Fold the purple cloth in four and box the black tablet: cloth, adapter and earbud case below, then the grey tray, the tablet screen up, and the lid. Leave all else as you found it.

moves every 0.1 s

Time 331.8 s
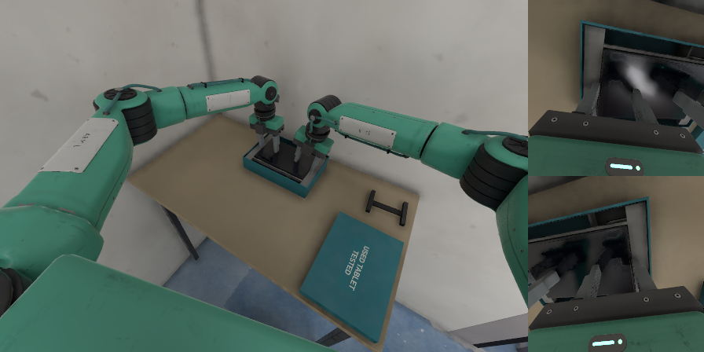C548 R533633385489599508581514442052e594563307 L504634405511599492581487443053e426565350 E517548

hold
R495497501
L506498495
R497497500 L505498496
R498497499 L503497497
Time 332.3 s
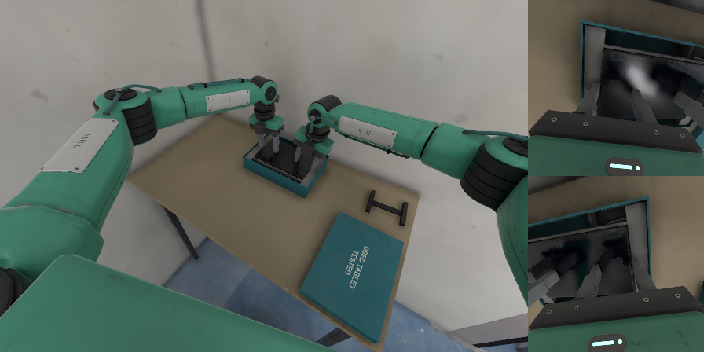C548 R533633385489599509580514442051e595563307 L504635405511599492581486442053e426565350 E517548

R499497498
L502497497
R500497499 L502497498
R500497499 L501497499
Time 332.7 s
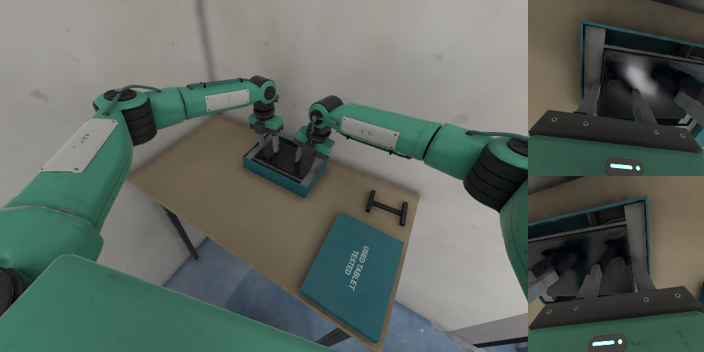C548 R533633384488599509580515442050e596563306 L504634405512599491580485442051e426565350 E517548

R501498498 L500497499
R501498497500500500510
L499498499
R501499499500500500492
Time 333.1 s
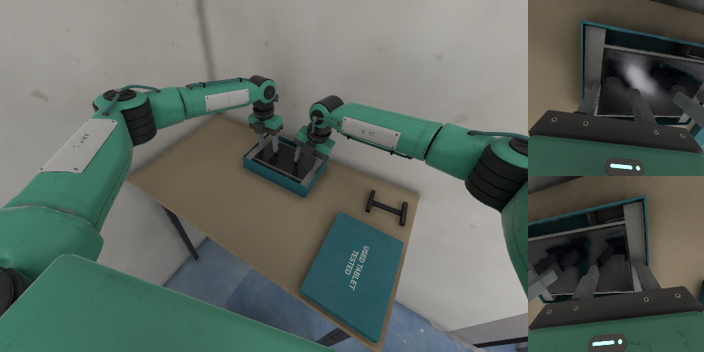C548 R533633384488599509580515443059e596563306 L504634405513599491580484442051e425565351 E517548

hold
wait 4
R501499498
R502499498 L502498498
R502499498
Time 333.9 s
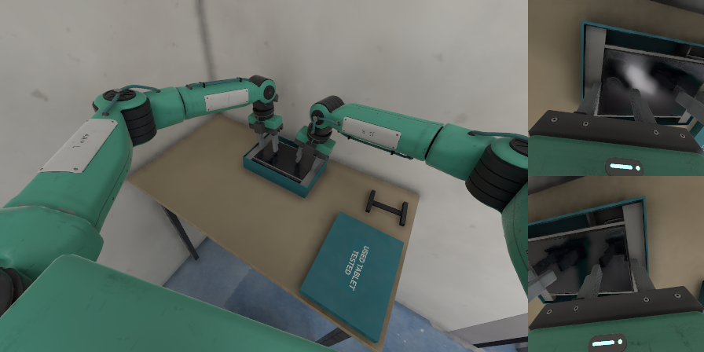C548 R533633384488599509580515442049e597563306 L504634405513599491580484442051e425565350 E517548

hold
hold
hold
R501492499e498495501 L500493499e504496501
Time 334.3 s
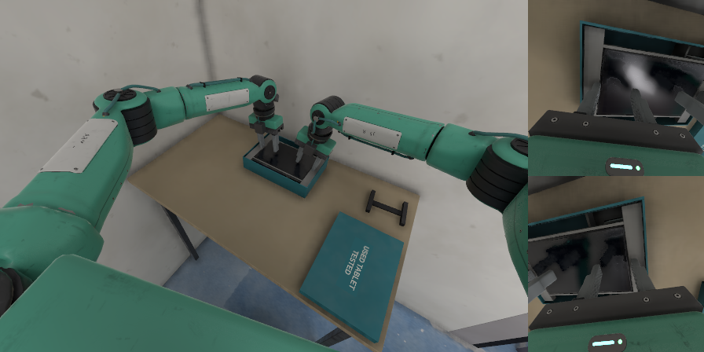C548 R534633384488599509580515442049e597563306 L504634405512599491580484442051e426565350 E517548

R501486499 L500487499e503493501
R500483499 L500484499e503493501
R500485498 L500487498
R501491498 L501492499
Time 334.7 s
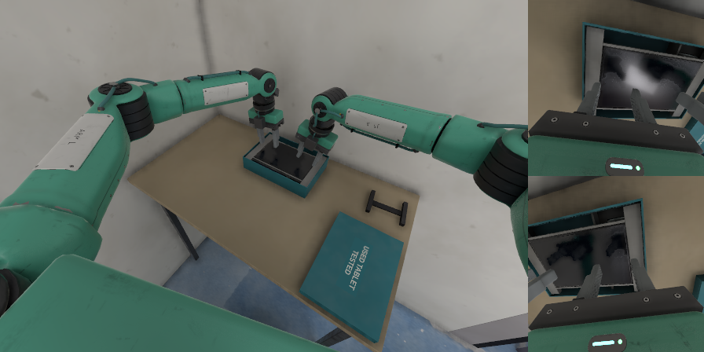C548 R534627384488599509580516443049e597559306 L504628405513599491580484442051e425562351 E517548

R501497499
hold
hold
B499499500
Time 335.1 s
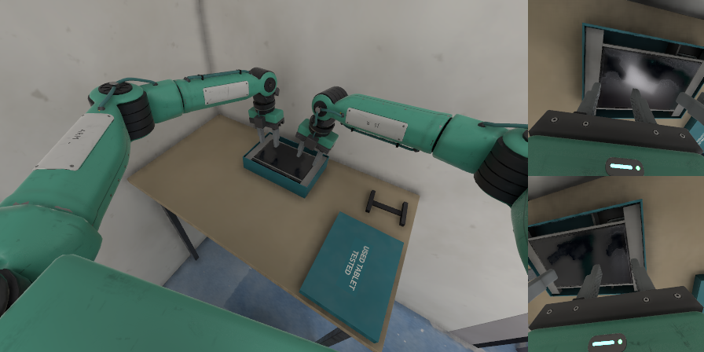C548 R534627384488599509580515443049e597558306 L504629405513599491580484442051e425562351 E517548

B494493495
L500498498 B485481487
B475470480
B470463476
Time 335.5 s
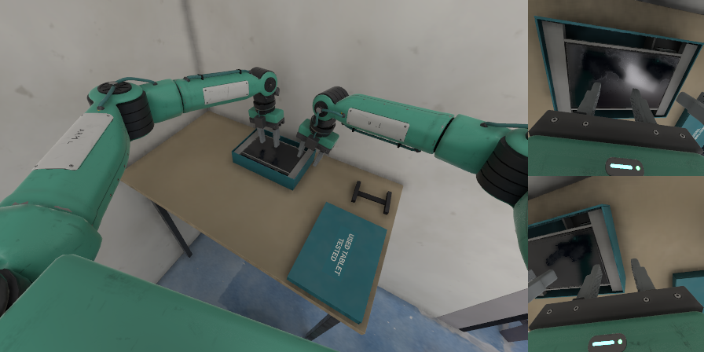C549 R534627383488599509580515442049e596558307 L505628404513599491580484442051e423561351 E517548

B470464476
B476471481
B486484489
L495503504499500499500
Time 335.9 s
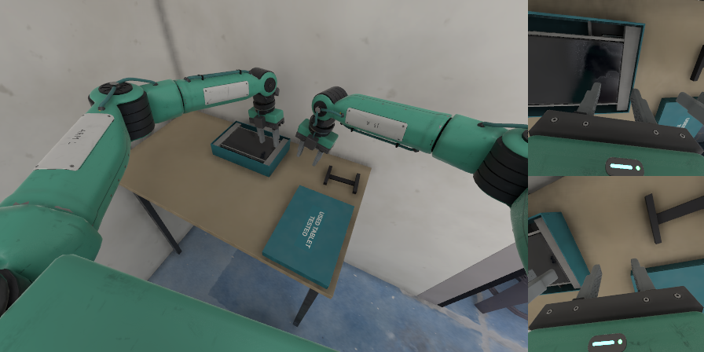C548 R533626385487599510580516443049e596559308 L503628406512599491580485442051e424562353 E517548

hold
hold
hold
hold
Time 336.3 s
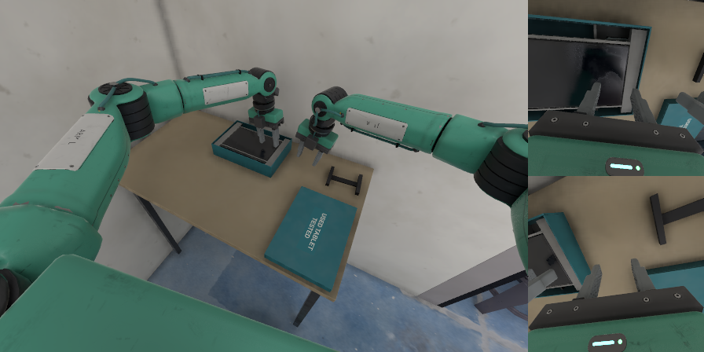C548 R534627384488599509580515443049e597558306 L504628405513599490580484442051e425562350 E517548

hold
R500499499
hold
hold
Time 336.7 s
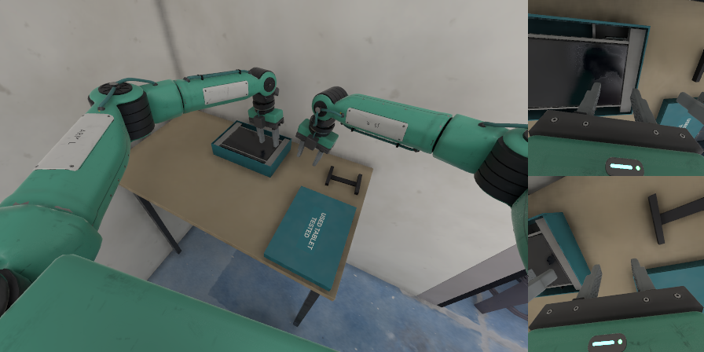C548 R534627384488599509580515443049e597558306 L504629405513599490580484442051e425562351 E517548

hold
R499499489501504500500 L505498493500504500500
R497499480502510500500 L511499487499510500497
R494499468502516501500 L518499479498516500500
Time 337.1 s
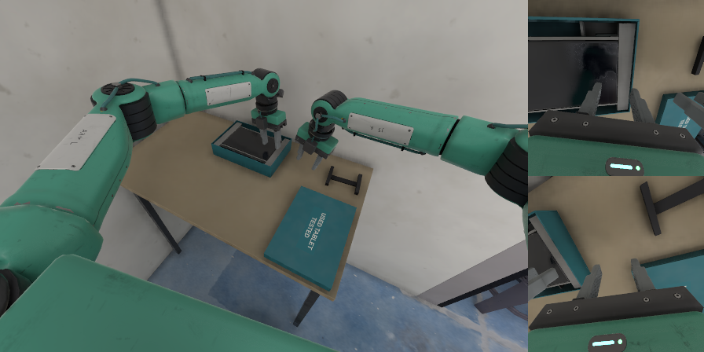C548 R533627379489599512574516435049e600557304 L507629402512599488574483435048e426562351 E517548

R492498460503520501497 L524499472497521499500
R491499453504523501500 L529499466496526499500
R490499450503525501500 L531499463496530499496e528503502
R490499449503525501500 L533499461496531499500e532502502
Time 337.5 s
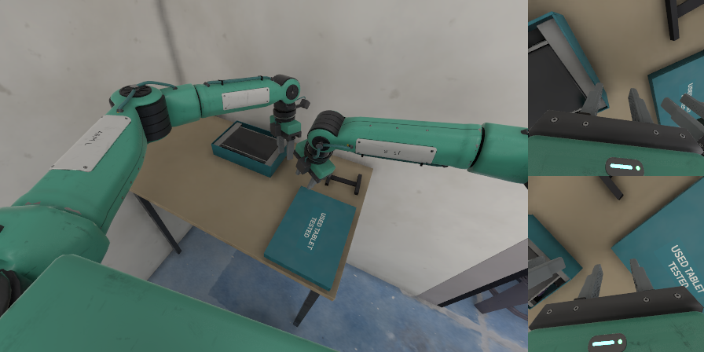C548 R528627359493598521548521415046e609553300 L519629387506598479542478412044e434564352 E517548

R490499449503526501496 L534499461496531499497e533504500
R490499448503526502500 L533499461495531499500e536505499
R490499449503526501500 L533499461495532499500e539502498
R490500449503526501500 L532500462496532499500
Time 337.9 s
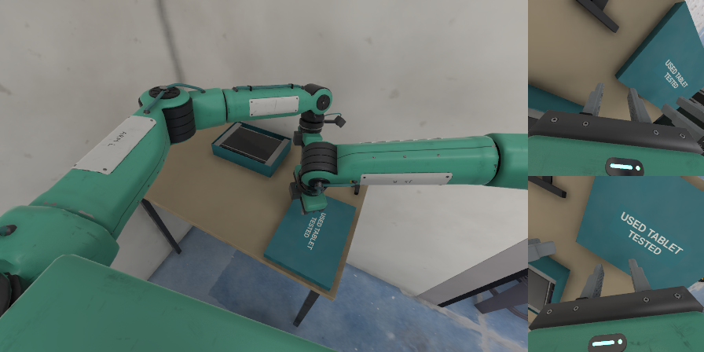C548 R524627337501596527512527404042e610551299 L533628371495596472497472404041e448564351 E517548

R490499449504526501496 L531499463496530499496
R490498448504526501500 L528499467496527499500
R489499448503525501500 L524499472497523499500
R490500452503524501500e478509512 L517499479498517499500
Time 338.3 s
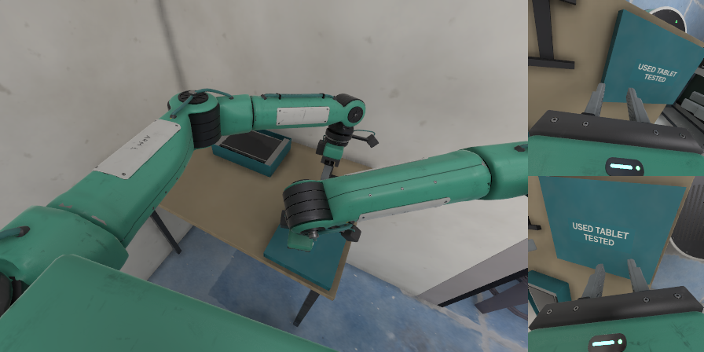C548 R519627315510595531476532408038e605554302 L545628358485594471461467414037e462566349 E517548

R491500456503522501500e477508512 L511499486498511500500
R493499465502518500500 L505500493499506500500
R495500476501512500497
R497499488500506500500
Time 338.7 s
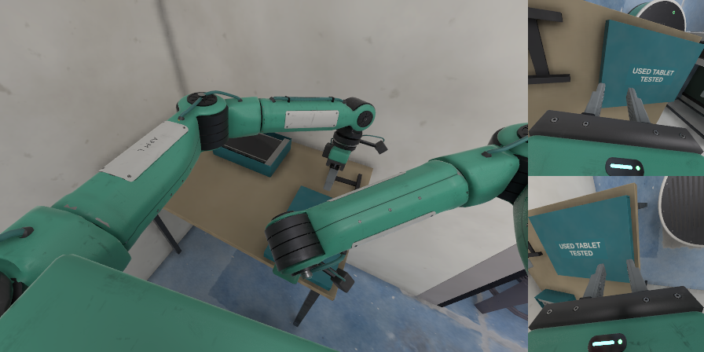C548 R517627302516594531456535417035e596557307 L547629355483594470455466418037e466566348 E517548

R499500495500502500500
hold
hold
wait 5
R499500500
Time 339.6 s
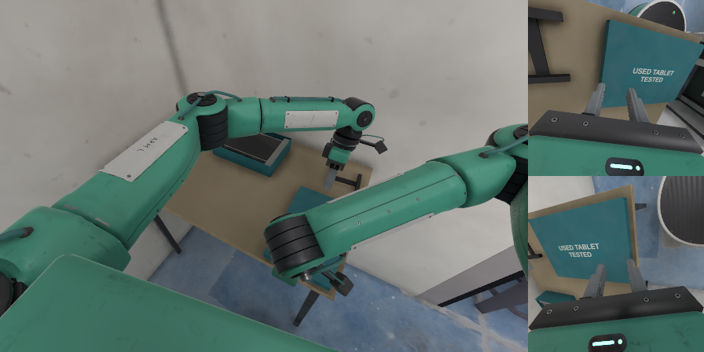C548 R517627302517594531455535418035e595558307 L547629355483594470455466417037e466566348 E517548

hold
R499499499
hold
R499501499 L499500499
R497510501500501500500 L496508500
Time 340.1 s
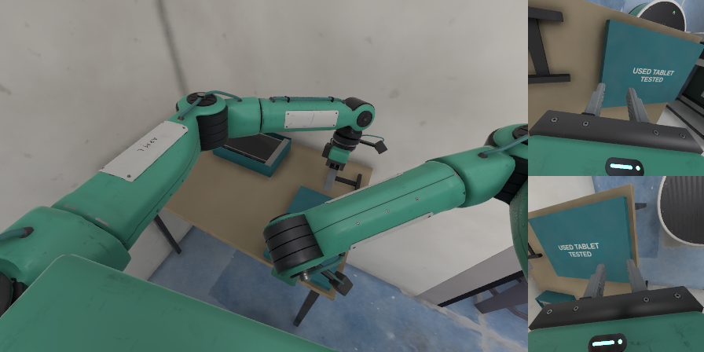C548 R517627302517594531455535418035e595558307 L547629355483594471455466417037e466566348 E517548

R494519503 L493518501
R493526504 L492526502e499512499
R495529503 L493527501499501499500
R498523503 L496521498
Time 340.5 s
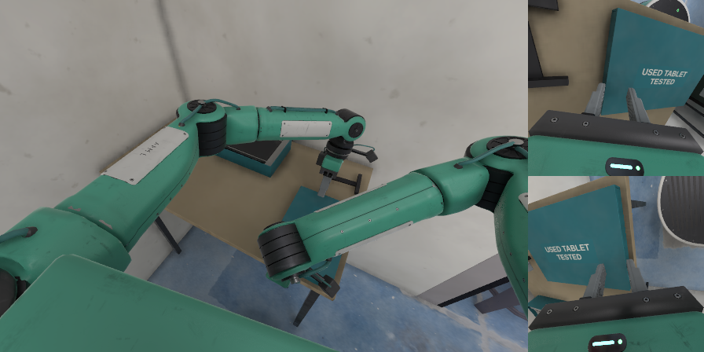C548 R514638304517594530455535418035e592565308 L544639356483594470454466418037e465571347 E517548

R500515503 L497513496500500500500
R502507504 L497505494
R503501504 L497501494
R502499503 L498499495
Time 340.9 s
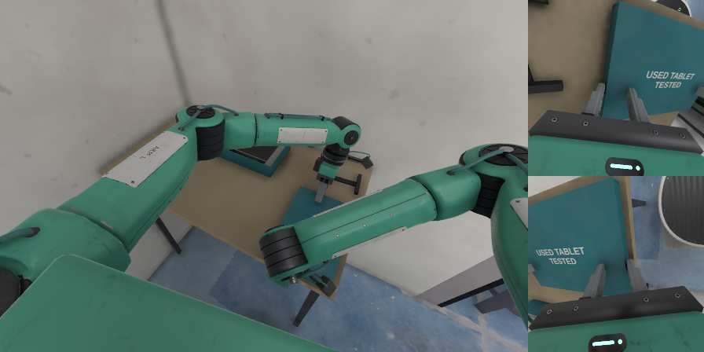C548 R515642306517594530455534418037e593567307 L543643355484594470454466418038e463573348 E517548

R501499502500501500500
R501499502
hold
R502497502 L498497497
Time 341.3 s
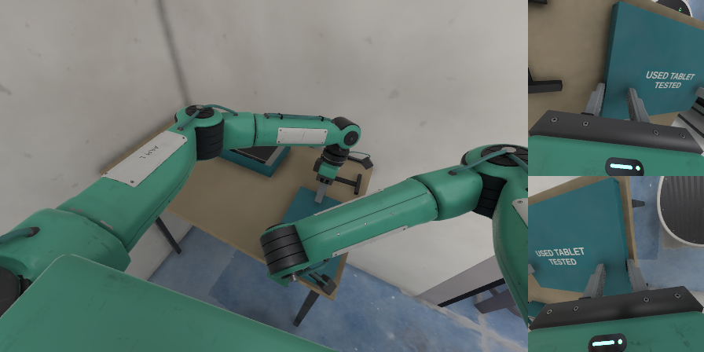C548 R515642306516594529454533418037e593567307 L543643355484594471454466418038e463573348 E517548

R502488503 L498489496
R502478504 L498478495
R502466504 L498466495
R502458505 L497459496e496479503
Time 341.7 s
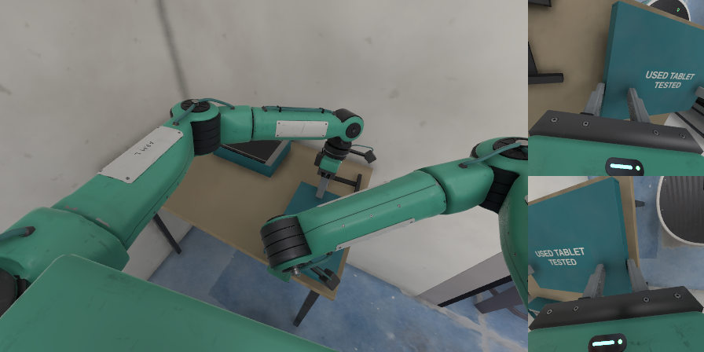C548 R515634306516595528454533417037e594562307 L543634355484594471454467417039e461569349 E517548

R500461509502499499500 L493461502499498501500e493479503
R498468513502496499500 L488469507499496501500e490486503
R499479515502493499500 L483480512498493500500e486492504
R501488516502490499500 L479488515498490500500
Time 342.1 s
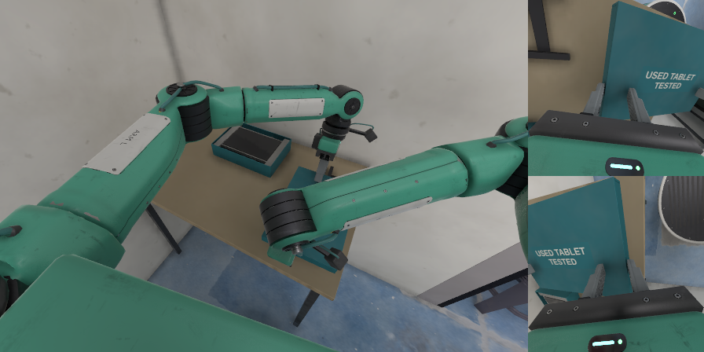C548 R514621309514595529459533415038e596553307 L539621360486595471459468414039e456561351 E517548

R501494518502489499500e509491496 L476494517498489500500
R500496520503489499500e506489497 L475496519498489500500
R500498521503488499500e505492497 L475499519498488500500
R500499522502488499500e507497497 L475500519498488500500e482505502
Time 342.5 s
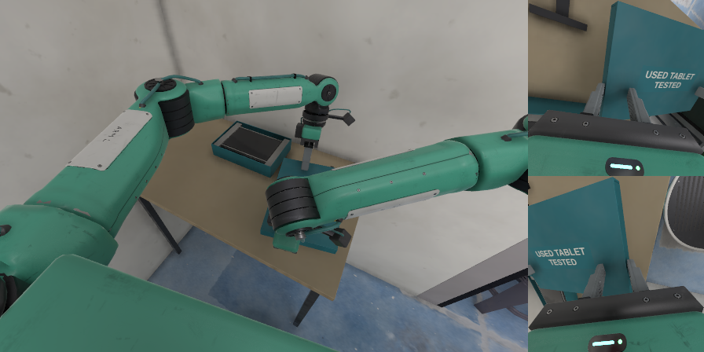C548 R514621316509594532475533409038e599551305 L529621370493595469474468409039e446561352 E517548

R500500523502489499500 L475500519498488500500e482508501
R500499523503489499500 L475501518498488500500e481507500
R500497524503488499500 L475498518499489500500e483502500
R500498523502488499500 L475499516499489500500e484501500
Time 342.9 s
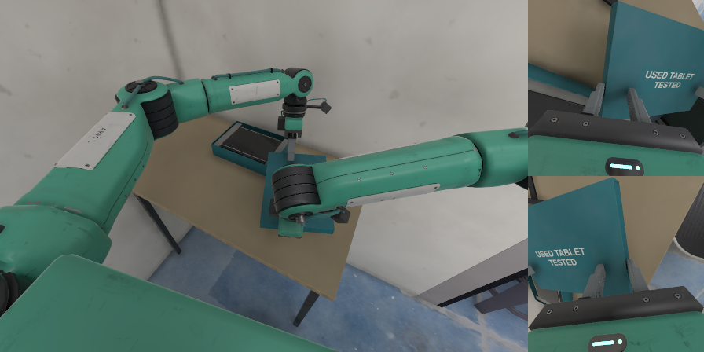C548 R513621324505594533492534406037e601550304 L519620380499595468491469406039e437561352 E517548

R500498524502489499500 L476500516498488500500
R500498525502489500500 L476500516498488500500
R500498526503488500500 L477500516499489500500
R500498526503488499500 L477499515499489499500
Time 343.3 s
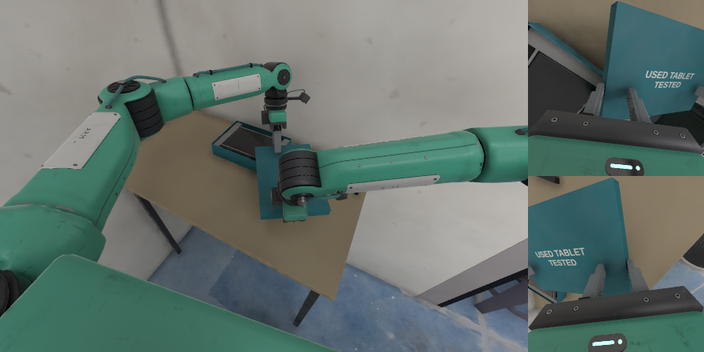C548 R513620333499594534509534406037e603549303 L508620389505595469507469405039e429561351 E517548

R500498526502489499500 L477499514498488499500
R499498527502489500500 L477499514498488499500
R499498528502488500500 L478499514499489499500e490500499
R500498528503488500500 L479499513499489499500e492499500
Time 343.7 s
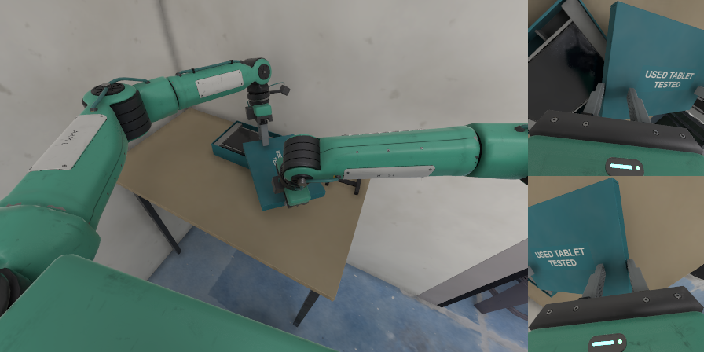C548 R513621343495594533525534409037e604549303 L498620397512595471523468408039e422562350 E517548

R499498528503488500500 L479499513499488500500e491501498
R499498528502489500500 L480500512499488499500e492503499
R498497529502489500500 L480499512499489499500e493502499
R498497529502488500500 L480499512499489499500e494503499
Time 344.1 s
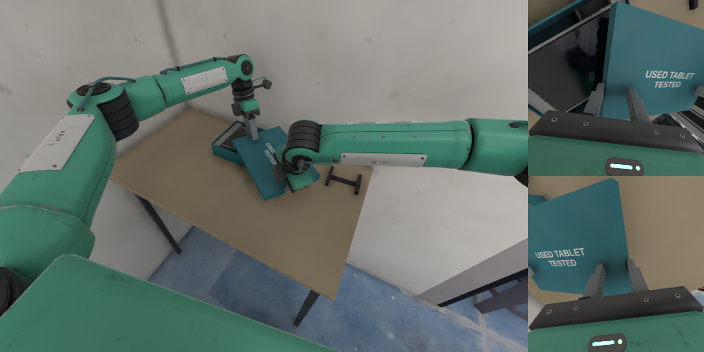C548 R512620354490594532541534415037e603550303 L488620405517595474539469413039e416561349 E517548

R498497529502488501500 L481499511499489499500e493501498
R498498530502488501500 L482499511499489499500
R498498530502488501500 L482498511499488499500
R497497530502488500500 L482499511499488499500
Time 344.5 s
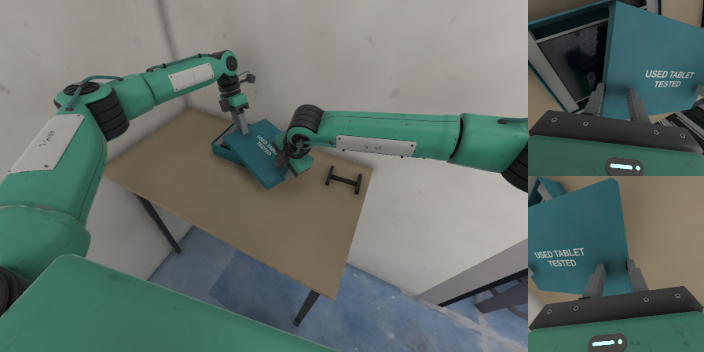C548 R512620366484594530556534424037e600551304 L479619411523595477554468422038e411561348 E517548

R496497530502489500500 L483500510499489499500
R496497531502489501500 L483499510499489498500
R496497531502488501500 L484499510499489498500
R496497531502488501500 L485498510499489499500
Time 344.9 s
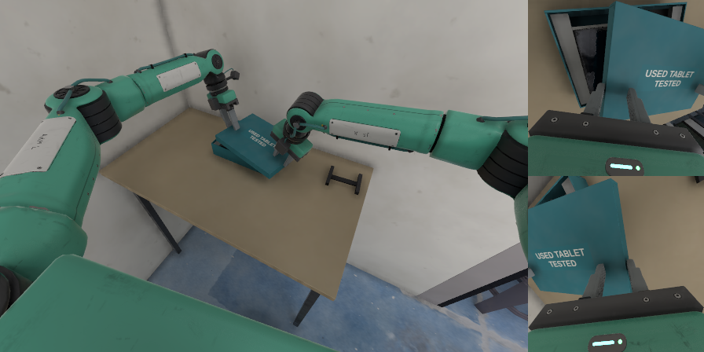C548 R511620379480594527568533435037e595555307 L471620417528594481566467432038e408562347 E517548

R495497531502488500500 L485498510500488499500
R495497531502488500500 L486499509500488499500
R493498530501488501500 L486500509500489499500
R494499528501489501500 L488500508499489499500e501501499
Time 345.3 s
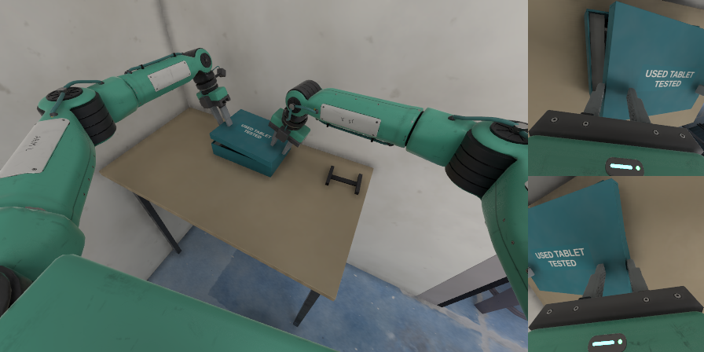C548 R510620392476594524579533448037e586558310 L463620423531594487577467445038e405562346 E517548

R495503521502492501500 L492504505499492499500e503502500
R496507512502495501500 L496508502500496499500e505504502
R497505505 L500506499
hold
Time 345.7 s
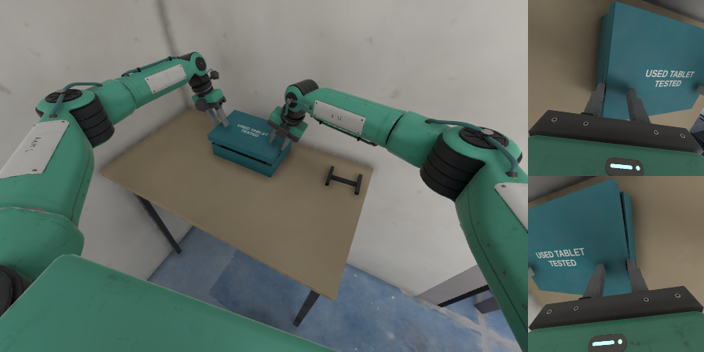C548 R509623399474594522583533455036e579562311 L460623425532594489581467451038e404563345 E517548

hold
L504498497
hold
hold
R497500500502500500500 L504500497501500498500
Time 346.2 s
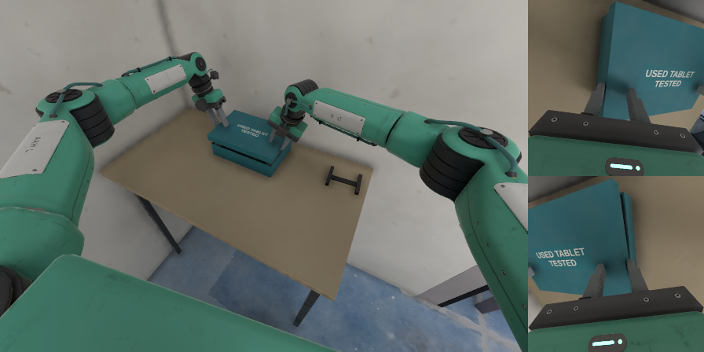C548 R509623399474594522583533455036e579562311 L460623425532594490581467451038e404563345 E517548

R497501500503500499500 L504502497502500497500
R497501499504500499500 L504502496503501497500
R497501499504500500500 L505501496503501497500
hold
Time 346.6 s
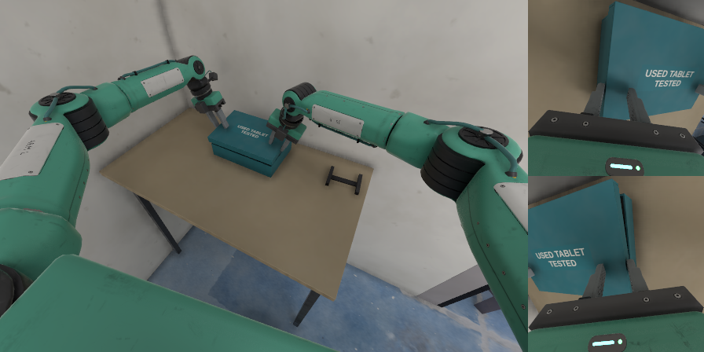C548 R509624399477594526584533457037e580562311 L460625425535594494580467450038e401564344 E517548

L505499497
R497498499501500501500
hold
hold
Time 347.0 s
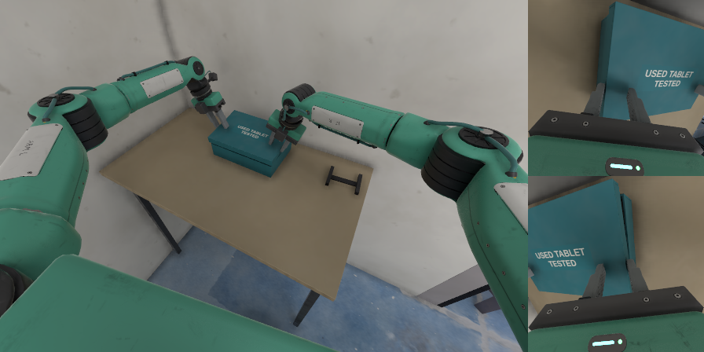C548 R509625399477594527584533457037e580562311 L460625425535594494580467450038e401564344 E517548

R494494497500501499500 L501502497498502497500
R493492495498503497500 L499505498497503495500
R494496495 L499507498
R496502497 L501507498499502498500
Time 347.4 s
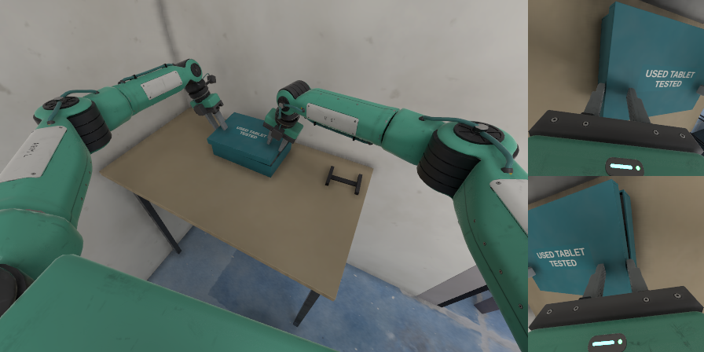C548 R508624398481595525584529454036e577560312 L459627426538592491578463449037e402566344 E517548

R499504498 L504505497
R500503499500500501500 L505503497
L505501498
R500499499 L505499498
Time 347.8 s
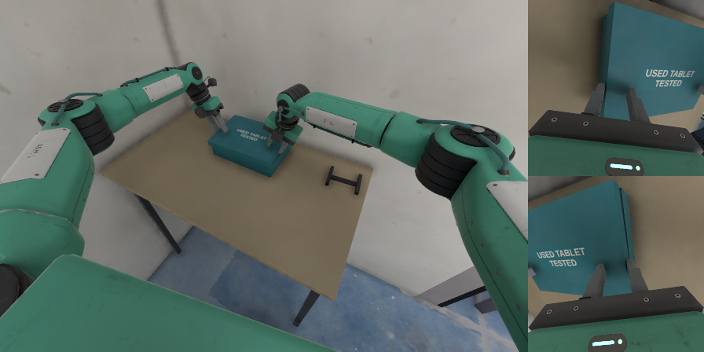C548 R508626398481595525584529454036e577561312 L459630426538592490577463448037e403568344 E517548

R502498500 L507499498
R503499501 L508499499499500500500
R503502500500500503500 L508499499498500501500
R501505499499500505500 L506500498498500503500
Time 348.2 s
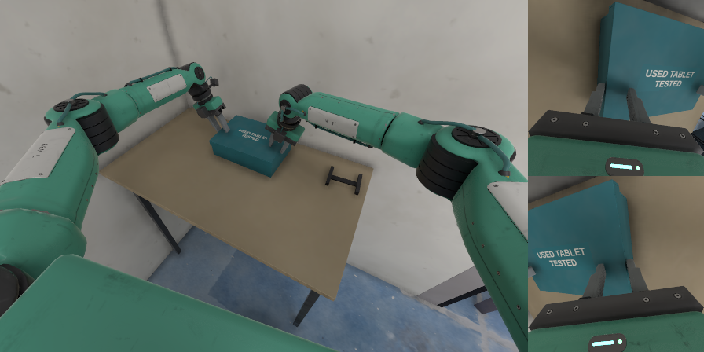C548 R509627398480595524584529454036e578562312 L461630426537592489578463449037e405568345 E517548

R501507499498500506500 L506501498498501504500
R500507499498500505500 L505501498498501504500
R499506499 L504502497
R498505499500500502500 L503504497
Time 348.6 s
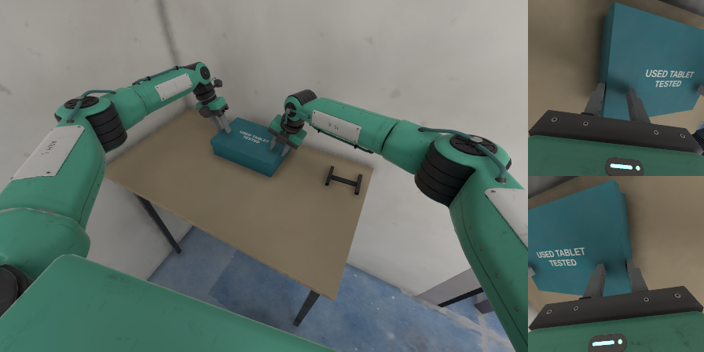C548 R510630398475594522582533453036e578566311 L461631426532594487580466450038e409567346 E517548

R498503498 L503505497
R498502498501500501500 L503503497
R499502499 L503502497
R499501499 L503501497
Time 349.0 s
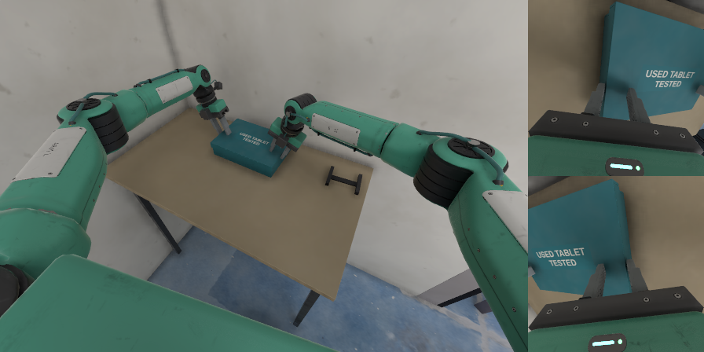C548 R510632398474594522582533453036e578567311 L461634426532594487580466450038e409568346 E517548

L503500497
hold
L504500497
hold
R498498499500500501519 L503499497499500500518
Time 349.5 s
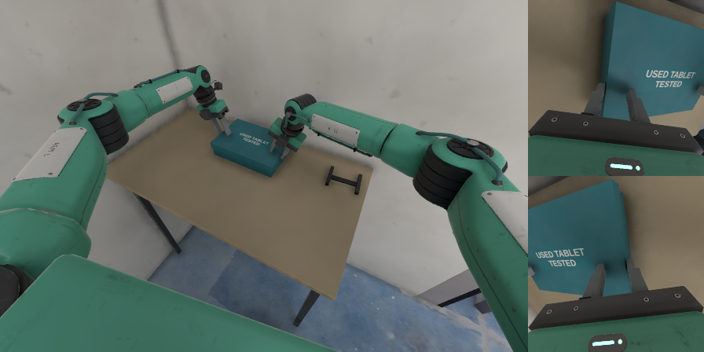C548 R510633399475594522582533453038e578567311 L461634427532594488580466450039e409569347 E517548

R500494498 L501495498
R504487496501500501530 L498488500500500500529
R506474495 L495474500
R506464493500500500519 L493463498500500500519e498484501
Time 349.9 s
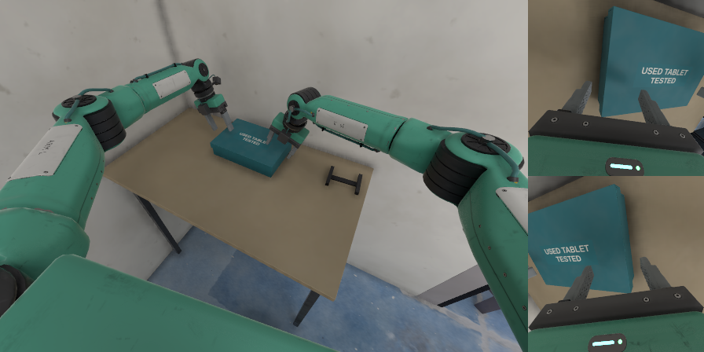C548 R511625397474594522581534453088e581564311 L460627427532594487580466450089e408566346 E517548

R501461486 L489459492e488481497
R497462478500500500510 L485462485500501499510e478482493
R492464470 L481465476
R489468467500500500505 L479468472500500500505
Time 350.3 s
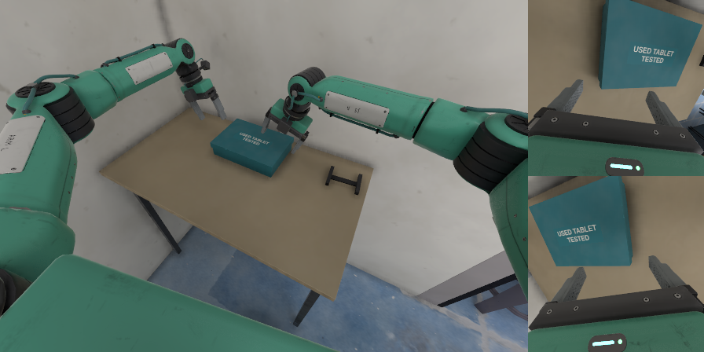C548 R509610387474594523582534453110e588554309 L453611420532594487579466449110e397558342 E517548

R490475471 L482474475
R493483478 L487483481
R498491489 L494491490
R500497496
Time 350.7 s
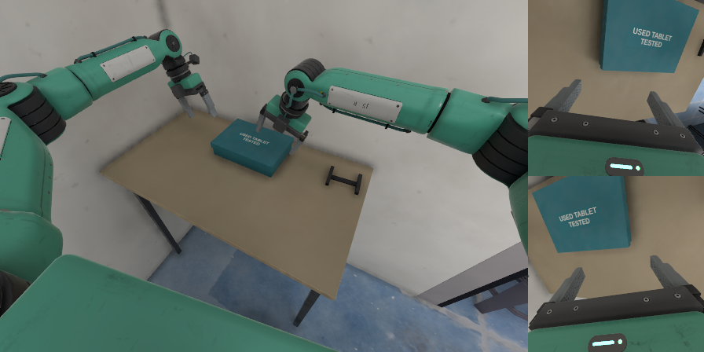C548 R506604380474594522582534453110e592549308 L448605414532594487579466450110e387556337 E517548

hold
hold
hold
hold
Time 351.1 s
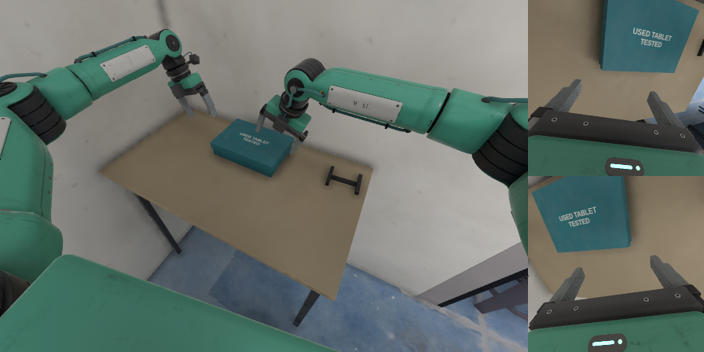C548 R506604380474594522582534453110e592549308 L448605414532594487579466450110e387556337 E517548

R501499498
hold
L501498498
L501498498
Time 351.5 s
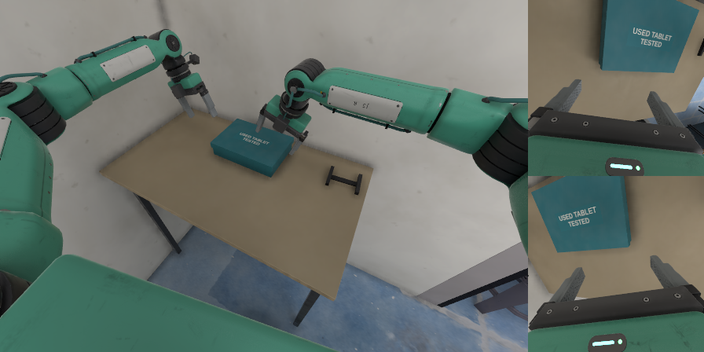C548 R506604380474594522582534453110e592549308 L448605414532594487579466450110e387556337 E517548

hold
hold
hold
hold
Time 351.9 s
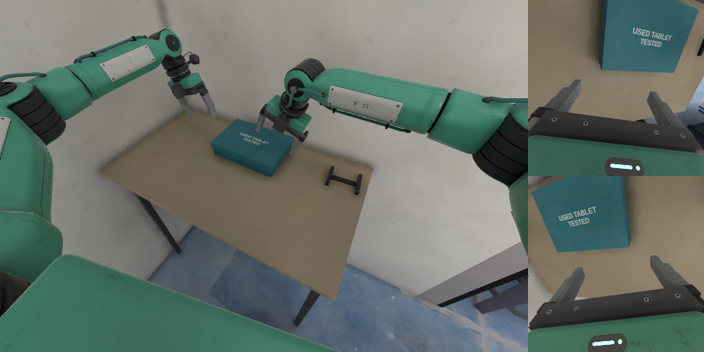C548 R506604380474594522582534453110e592549308 L448605414532594487579466450110e387556337 E517548

done
